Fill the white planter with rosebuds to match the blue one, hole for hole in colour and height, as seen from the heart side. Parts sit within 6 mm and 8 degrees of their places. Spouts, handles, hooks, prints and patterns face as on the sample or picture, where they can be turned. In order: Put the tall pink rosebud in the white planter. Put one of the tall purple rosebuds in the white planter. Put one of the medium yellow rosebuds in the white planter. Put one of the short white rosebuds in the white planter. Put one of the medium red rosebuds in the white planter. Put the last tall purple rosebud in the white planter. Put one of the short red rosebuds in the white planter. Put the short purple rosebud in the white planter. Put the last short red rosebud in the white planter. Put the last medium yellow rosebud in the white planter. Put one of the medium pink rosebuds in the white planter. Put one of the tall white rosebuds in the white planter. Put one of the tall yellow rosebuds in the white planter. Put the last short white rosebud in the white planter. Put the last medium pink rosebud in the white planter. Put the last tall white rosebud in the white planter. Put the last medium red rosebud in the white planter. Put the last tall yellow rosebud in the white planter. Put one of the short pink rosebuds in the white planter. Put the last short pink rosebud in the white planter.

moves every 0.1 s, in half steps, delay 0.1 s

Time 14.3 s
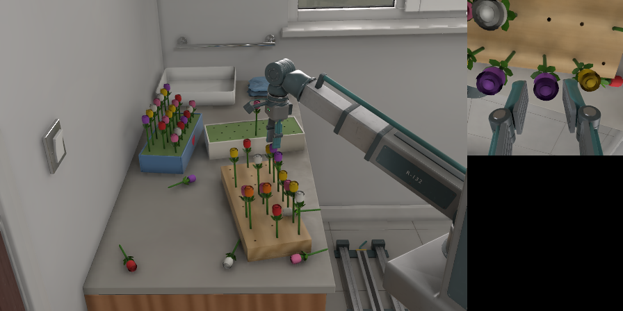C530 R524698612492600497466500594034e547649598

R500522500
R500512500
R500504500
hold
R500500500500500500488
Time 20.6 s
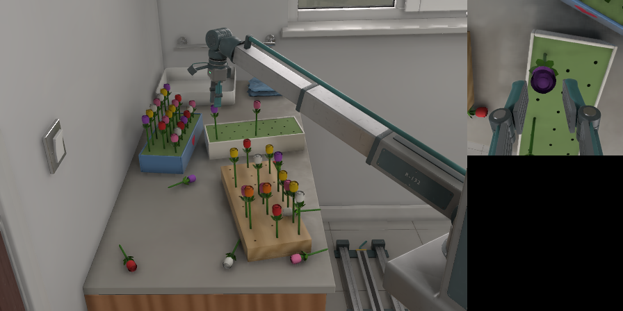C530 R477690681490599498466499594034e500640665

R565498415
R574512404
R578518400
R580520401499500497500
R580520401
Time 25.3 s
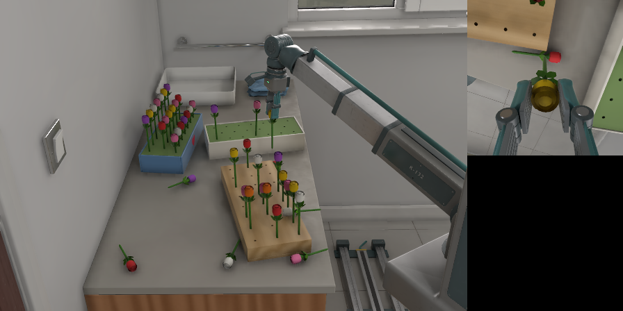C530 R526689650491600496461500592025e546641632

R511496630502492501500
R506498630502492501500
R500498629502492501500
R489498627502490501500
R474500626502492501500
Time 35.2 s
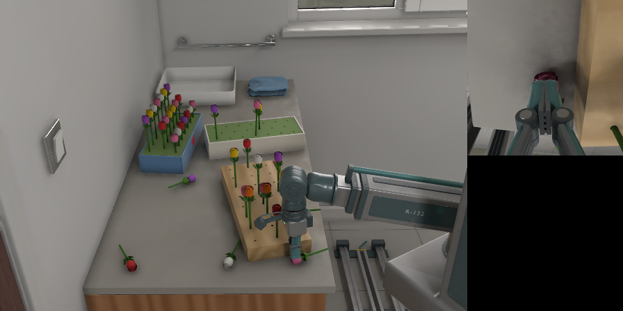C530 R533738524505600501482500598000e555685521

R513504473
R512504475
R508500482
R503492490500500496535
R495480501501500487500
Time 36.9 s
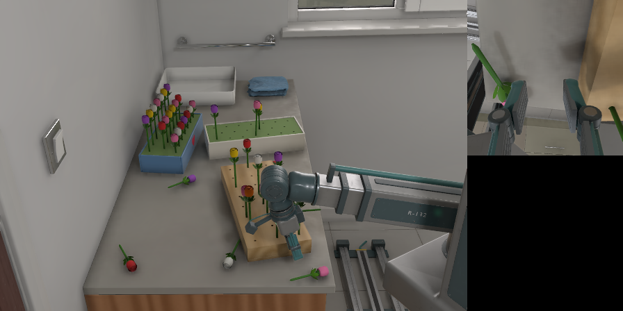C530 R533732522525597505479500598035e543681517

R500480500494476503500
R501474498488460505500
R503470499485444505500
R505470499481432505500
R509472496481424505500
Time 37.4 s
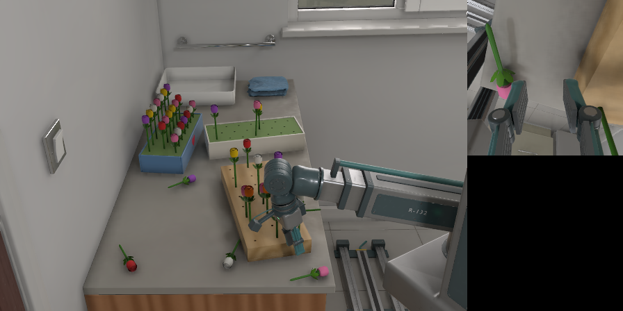C530 R533728522521598504455506589035e545678517

R515476495482422508500
R518484492483422509500
R521492491485422510500
R523498492485420510500
R523500492487420511500
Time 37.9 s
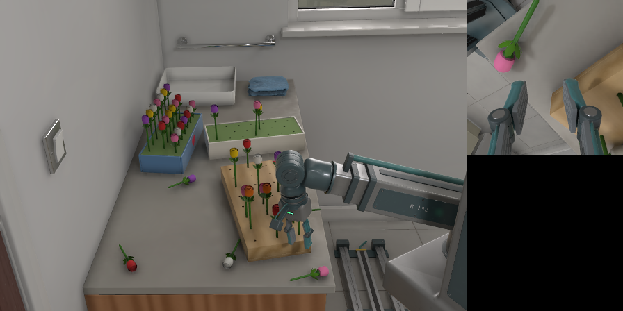C530 R536724520513599502414511550035e552674518

R523502492487420511500
R517500494490432510500
R509500496494454506500
hold
hold
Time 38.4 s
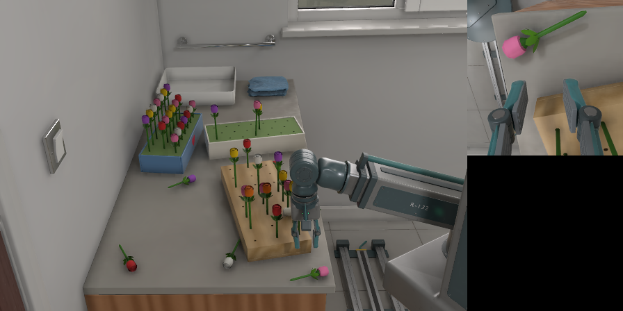C530 R540724519506600499400506503035e560674518

hold
hold
R498488499500502500500
R496474500503502499500
R479460500505506499500
R459458499508508498500
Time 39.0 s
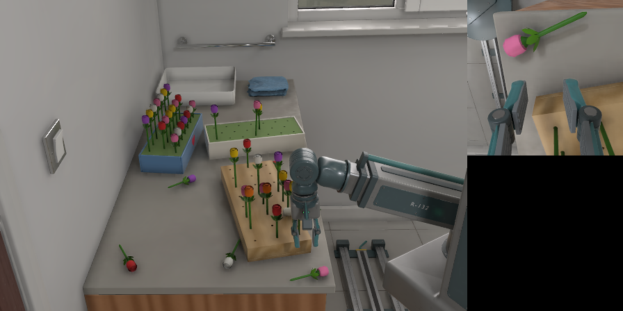C530 R540722519506600499400506502035e560672518

R427474499514514496500
R399496500520518493500
R380514500525524493500
R371522500527528493500
R368524501530528496500
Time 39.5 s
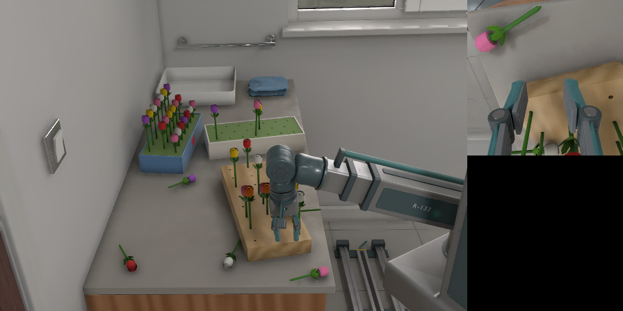C530 R524718519510599509401509514035e542668513

R368526501532528497500
R368526501530528501500
R373530501529526503500
R387538500526522503500
R408550500521518503500
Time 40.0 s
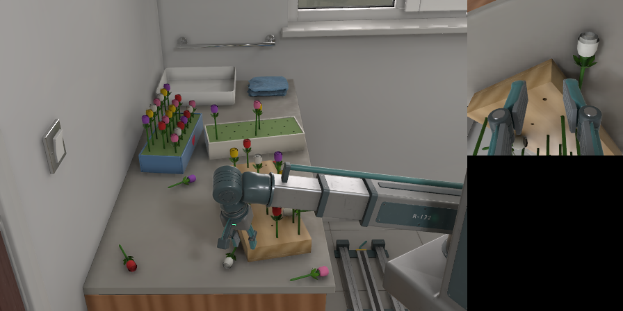C530 R496723520516595528407506536035e511674505

R441550498514512503500
R469544501508508502500
R490528501
hold
hold
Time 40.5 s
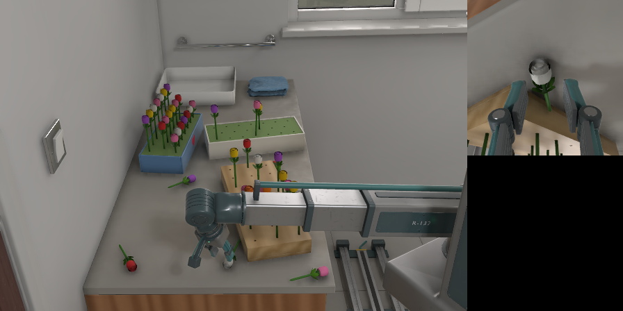C530 R483733520518591536410500545035e498683501

hold
hold
R508508502500492500500
R513518505500486500500
R518528508500482500500
R516532512500484500500
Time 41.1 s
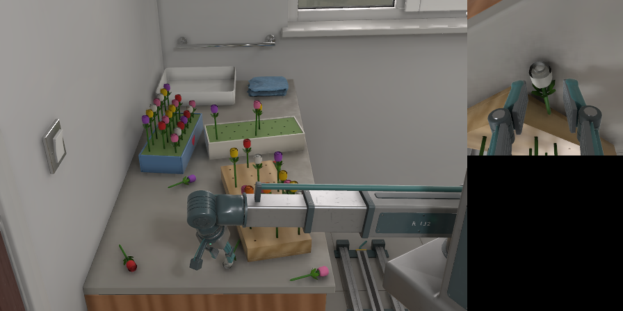C530 R484734520517592537409500541035e500685501

R513534514
R508532514
R505528512
R503524511
R501516505
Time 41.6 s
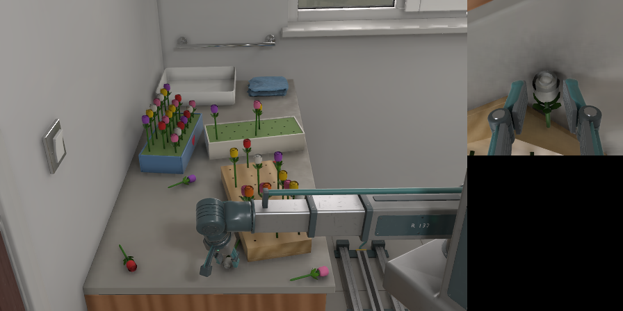C530 R487741523514591538406500535035e504690502

R502508504
hold
R500500500500500500487
hold
hold
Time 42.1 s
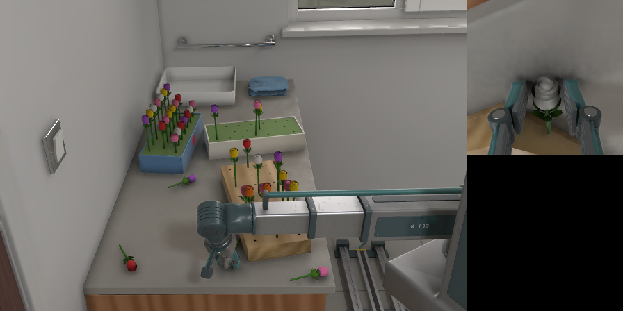C530 R487743523514592538406500535035e504692503

R500500500
R500498500
R499488495
R495472493500498500500
R491446499500490500500
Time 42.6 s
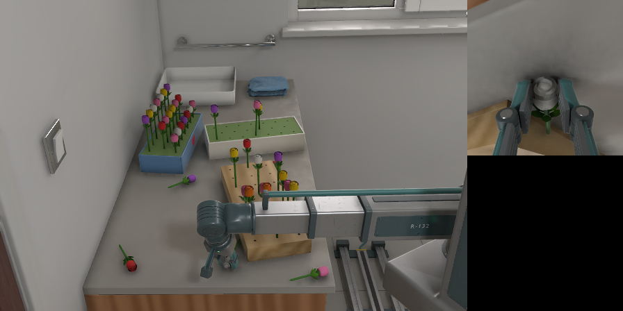C530 R487742523514592538406500535025e504692503

R487426518501480498500
R486416552500470496500
R485414583501464494500
R485422607501458491500
R486430621502452492500
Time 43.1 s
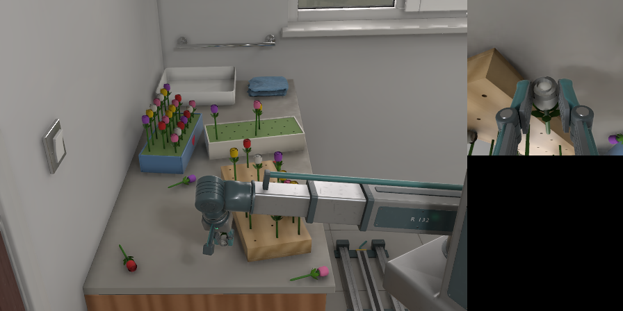C530 R484727532510591540402503518025e504680507

R487438627503448490500
R490442630506446490500
R490446630508444486500
R492448631511440485500
R492448631513438482500
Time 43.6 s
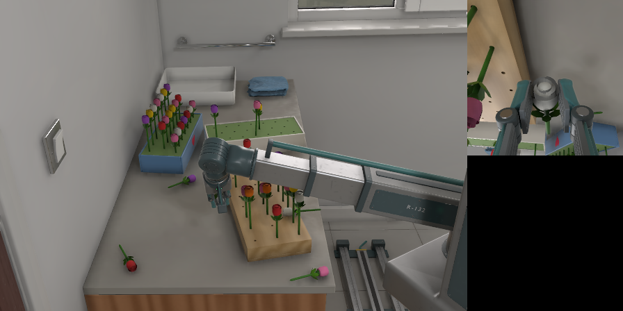C530 R482714559501590544403511480025e506669528

R493450632515436481500
R493452632516436479500
R493452632520434477500
R495452633522434473500
R497452634525432473500
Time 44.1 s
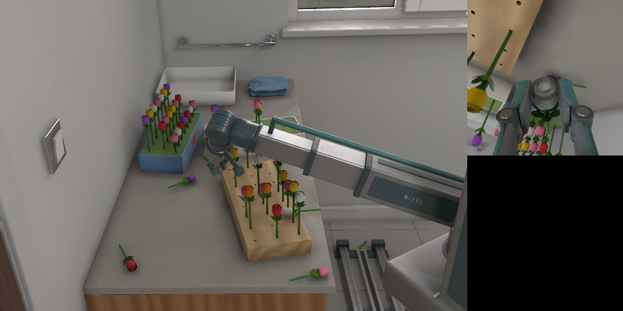C530 R481703587491585552425528440025e509661549

R497454634527434469500
R499454635530434469500
R499456635532434465500
R500456633533436463500
R501458632535438460500
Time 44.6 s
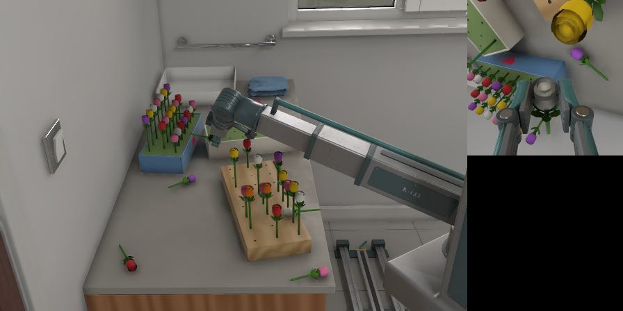C530 R480693616482577561470555422025e512657569

R502458633536438458500
R502460633537440455500
R503460635538442453500
R505460636539444451500
R506460635540446449500
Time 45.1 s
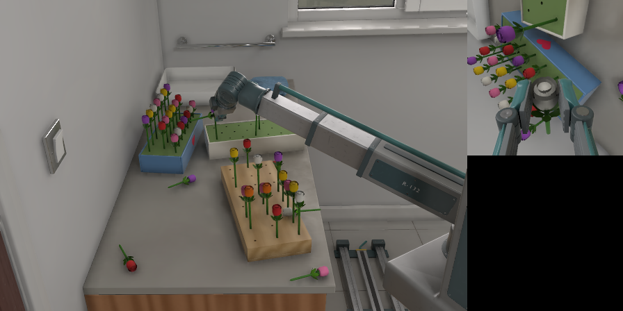C530 R481684644476567570524574437025e515654590

R508460636540448449500
R508460636541452448500
R509460637540454447500
R509462637540458447500
R511466638540460447500
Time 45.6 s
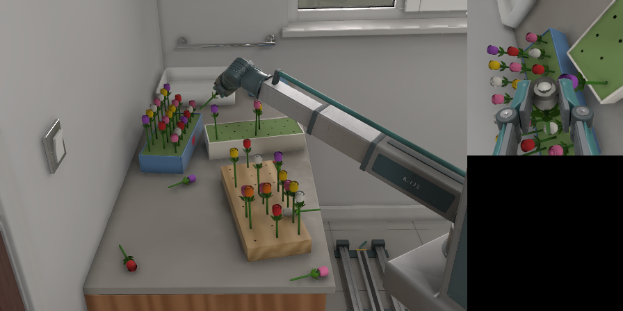C530 R483676673472555578568569476025e517652612

R511472630538464450500
R507480592527476465500
R505490547
R503496511506496494500
hold
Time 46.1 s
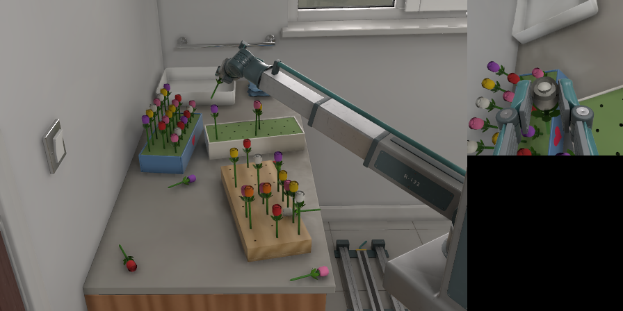C530 R485671694470547583587549503025e519651630

hold
hold
R502500540511492485500
R505504576519484471500
R506524586523480465500
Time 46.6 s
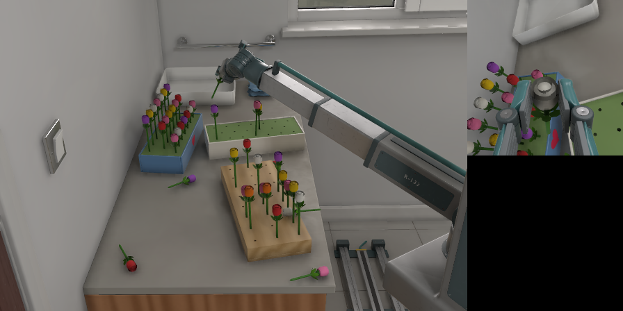C530 R485671696470546584589545507025e520651631

R505552563522480466500
R502584529524480466500
R501606510525480464500
R501620503525482464500
R502618501521484468500
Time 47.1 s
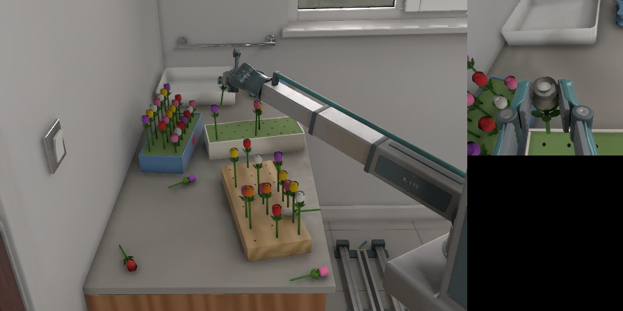C530 R486686707469539587595518527025e521665640

R501596498517488475500
R501570498512492484500
R500538500
R500518500
hold
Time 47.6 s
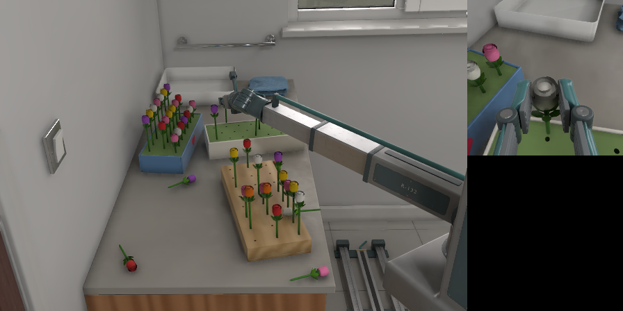C530 R486703707468535588594500534025e522684639

hold
R499506497
R499512495498498499500
R499520495
R500524496
R501532498499500502500
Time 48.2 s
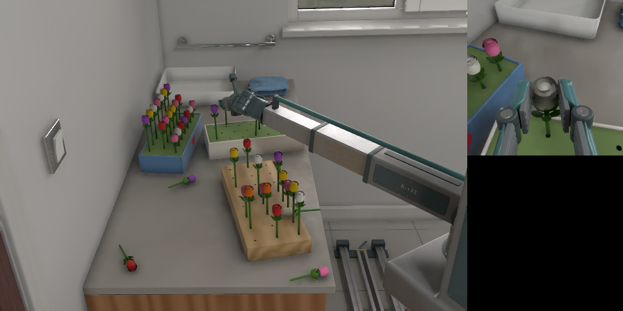C530 R486705706467535588594500535025e522686639

R500538500
R500542500
R500540500
R500536500
R500530500
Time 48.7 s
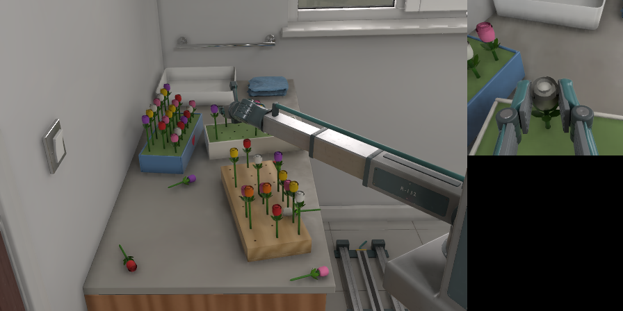C530 R486713706467535588594501535025e522692639

hold
R500508500
hold
hold
R500500500500500500509
hold
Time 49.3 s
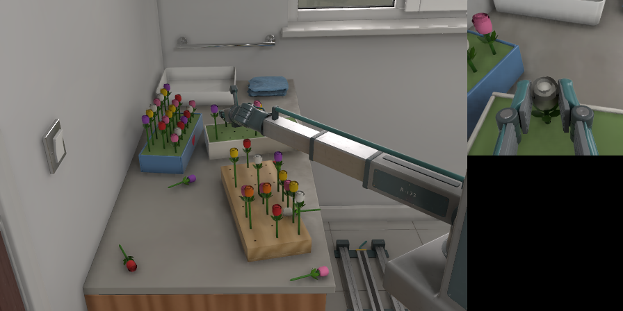C530 R486716706467535588594501535025e522696639

hold
hold
R501494498
R504484493
R509468480496502500500
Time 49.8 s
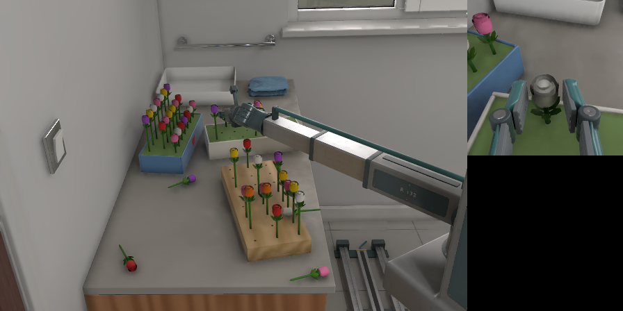C530 R486716706467535588594501535034e522696638

R517450459488506498500
R525444432477512496500
R535450407465516494500
R542464390454518492500
R547476382446520490500
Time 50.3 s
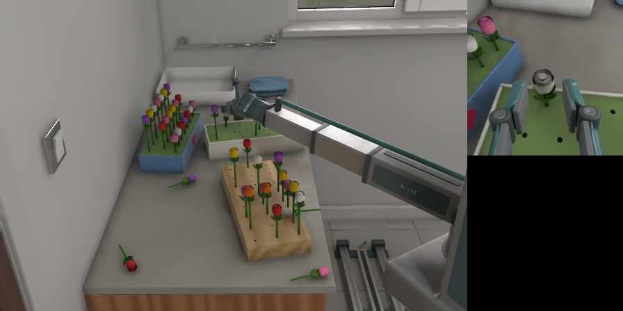C530 R490707696473546585596503529034e523683631

R547486377441518487500
R545492374435514486500
R541492372431510484500
R537488371429506483500
R531482370429502483500
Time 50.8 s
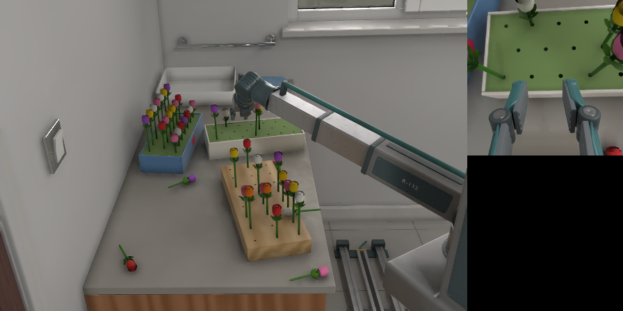C530 R499703670487579560599505516034e525663620

R523478368433498485500
R516476375439496486500
R512482387451494488500
R507494412464496491500
R503508442476496493500
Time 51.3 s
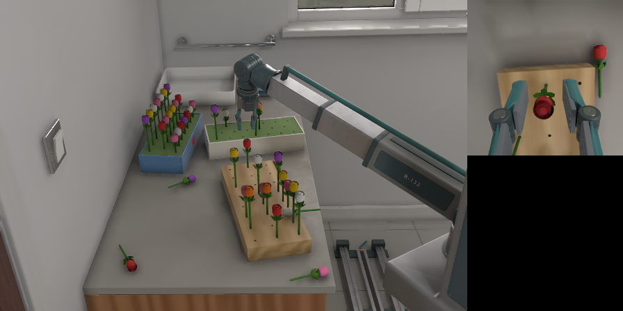C530 R504698643496598519599501516034e524650617

R501514470
hold
hold
hold
hold
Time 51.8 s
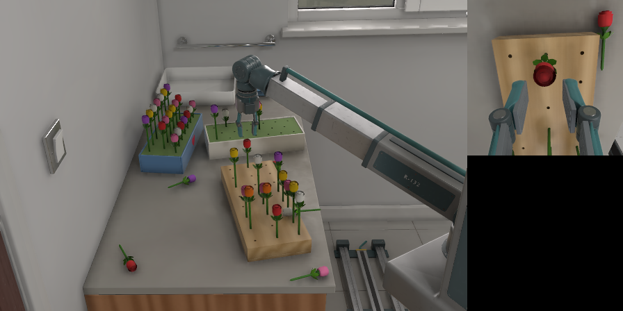C530 R504700636498600509598500517034e524650615

R498514503
R497528505
R497542505
R498546503
R499542502
R500534500
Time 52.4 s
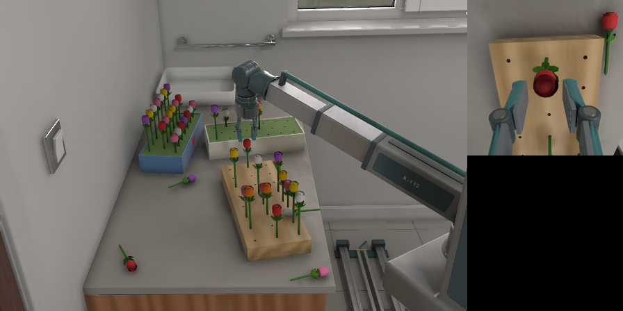C530 R504706636499600509598500517034e523655616

R500524500
hold
hold
hold
R500500500500500500489
hold
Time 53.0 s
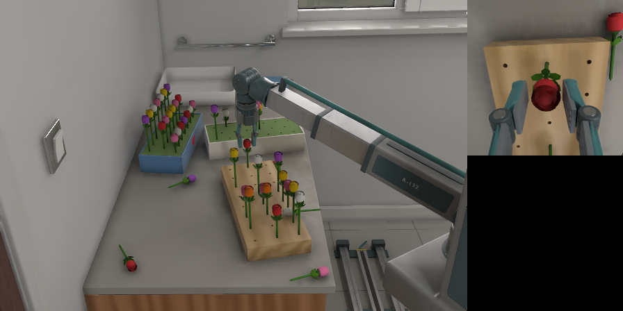C530 R504711637499600509598500517034e523660616

hold
hold
hold
hold
R500492500500500500497
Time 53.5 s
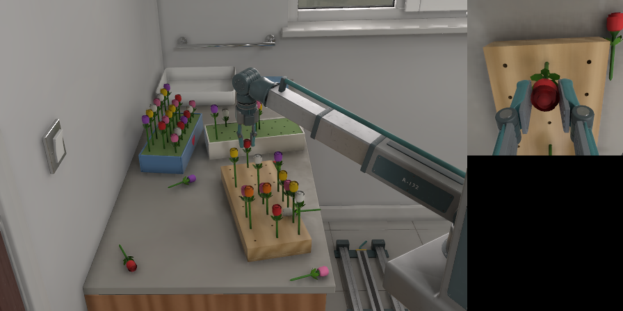C530 R504711637499600509598500517025e523660616

R500480500
R499454502
R499428502
R498414512
R495416529
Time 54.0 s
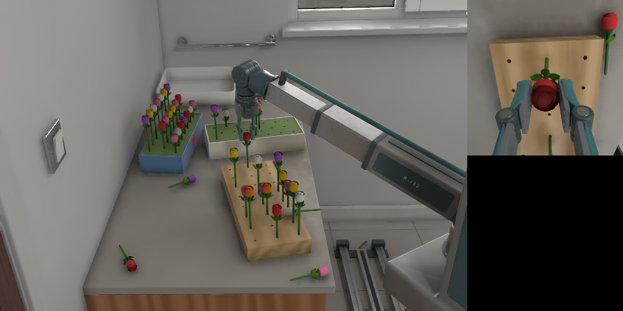C530 R504702637499600509598500517025e523654616

R490430559
R482446591
R477462616499500502500
R474474630
R469480634
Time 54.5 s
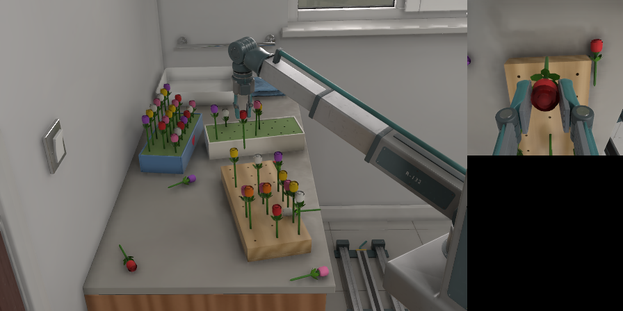C530 R501689653498600508599501517025e520641629

R463486633
R452490629502500501500
R440496625
R430504614501500503500
R426516601501500503500
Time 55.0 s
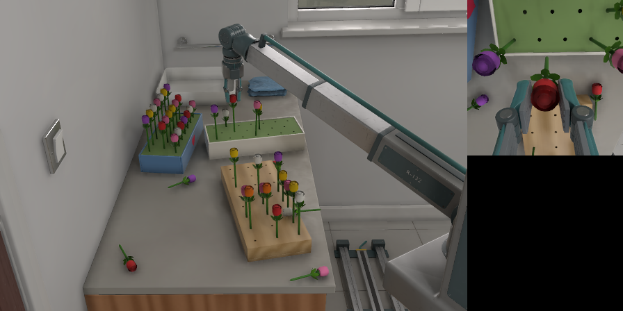C530 R491687681497600508599501517025e511637656

R438526575
R457534547
R478528522
hold
hold
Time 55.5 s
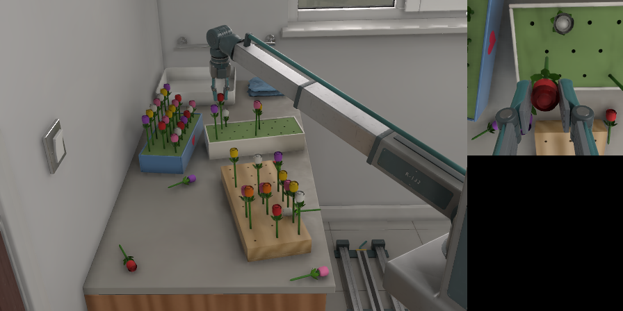C530 R481692693497600508598502517025e500641671

R500502500
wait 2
R501508503502500501500
R500514507
R500522507
R500526504
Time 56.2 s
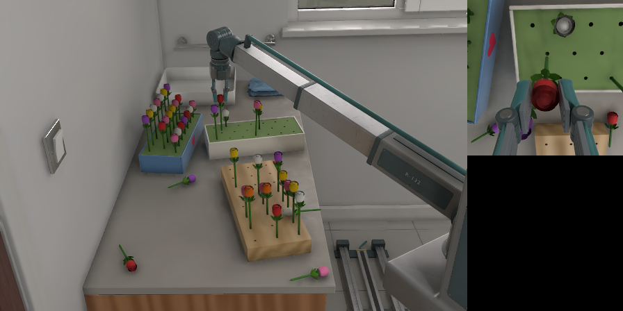C530 R481694694496599509598502517025e500643671

R500532500
R500536500
R500540500
R500540500
R500536500
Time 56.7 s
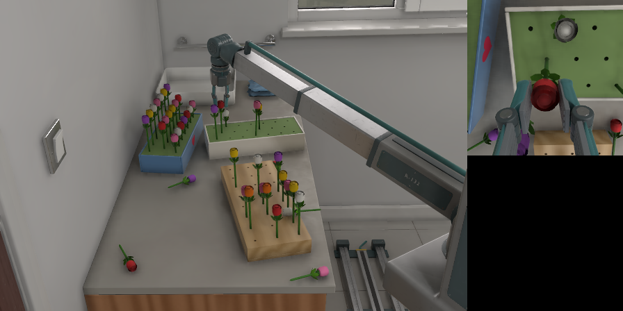C530 R481700694496599509598502517025e500649671

R500528500
R500518500
hold
hold
R500502500500500500509
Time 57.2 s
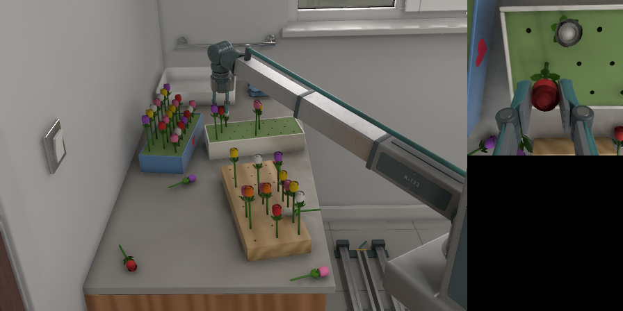C530 R481706694496599509598502517025e500654671

hold
hold
hold
R500496500
R500486500
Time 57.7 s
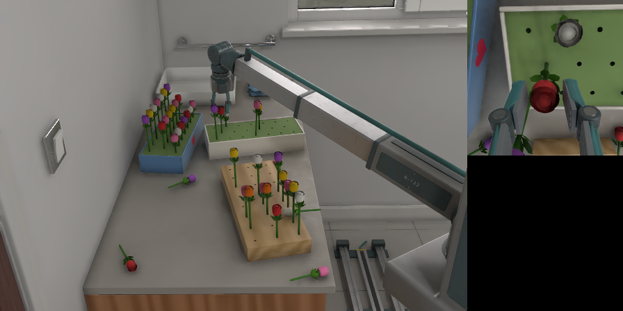C530 R481706694496599509598502517034e500654671

R500472500
R502444497
R505420491
R519412479
R536420461
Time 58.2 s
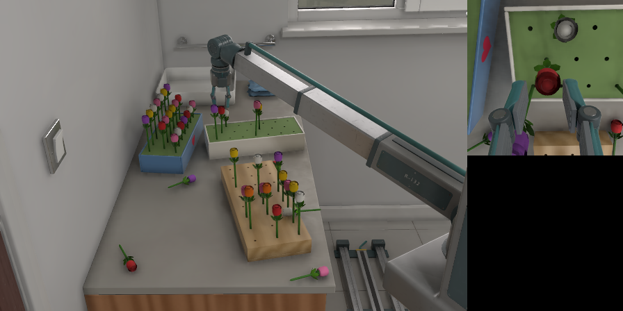C530 R481698694496599509598502517034e500647671

R556440435
R569460412
R573478397499500497500
R571492388
R564498384
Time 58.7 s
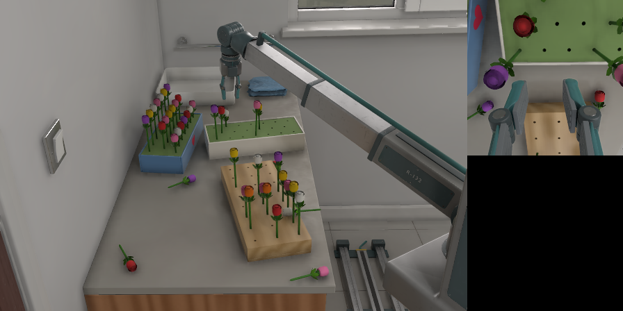C530 R492686680496599509598502517034e511636657

R559504381
R555506379
R553508378
R552508377498500499500
R550508377
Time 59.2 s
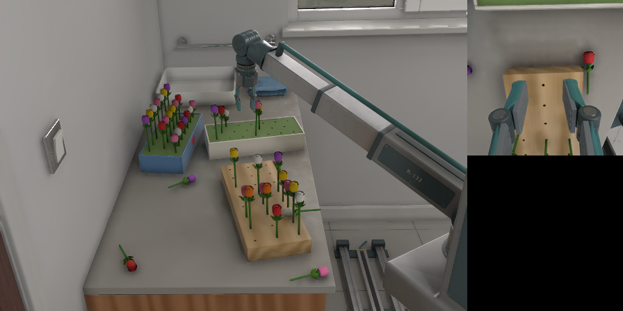C530 R505686655497599509598502517034e524638633

R549508378
R549506378499500497500
R550504377
R550502377
R550504377
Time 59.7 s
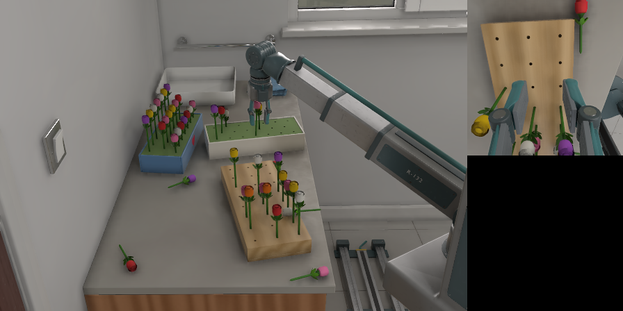C530 R515687629498600509599501517034e534640608

R551504379498500499500
R547508386
R543512398
R531520426
R519522455
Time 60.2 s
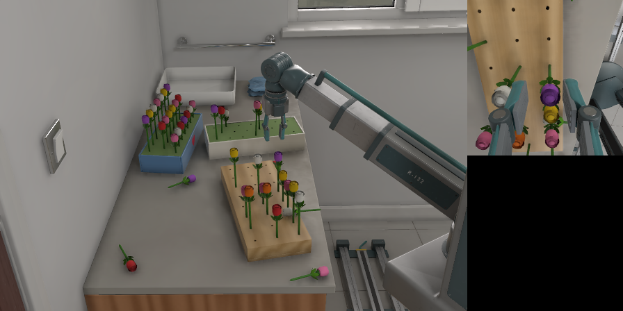C530 R525689603498600509599500517034e545642585

R506516481
hold
hold
hold
R499514502
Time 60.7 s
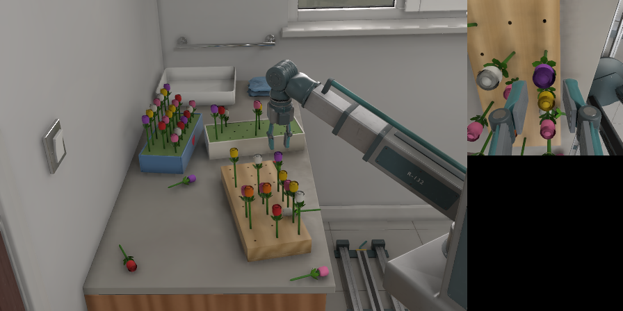C530 R528692597498600509599500517034e548645580

R496528502
R496542502
R497546501
R498542499
R498536499
